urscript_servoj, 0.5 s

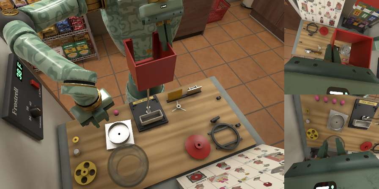R joints 113 51 -112 88 134 -100 45, 504 -327 261, 1 1 -100, -35 94 1, 26. L joints 113 0 -77 96 125 -132 -40, 427 -68 434, 56 1 -83, -1 -100 -1, 4. Torso joints 430. Base. Camera 788 -261 792, -53 15 -84, 34 94 -4
servoj([1.9750, 0.8840, -1.9624, 1.5371, 2.3337, -1.7457, 0.7820]) # right
rq_move(194) # right
servoj([1.9775, 0.0017, -1.3407, 1.6701, 2.1774, -2.3002, -0.7011]) # left
rq_move(246) # left
set_torso([0.430])
set_base([0.000, 0.000, 0.0000])

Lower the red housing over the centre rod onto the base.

servoj([1.9771, 0.8836, -1.9624, 1.5383, 2.3343, -1.7471, 0.7842]) # right
servoj([1.7497, 0.0178, -1.4401, 1.8277, 1.9381, -2.2409, -0.6218]) # left
rq_move(255) # left
set_base([0.000, 0.000, -0.0001])
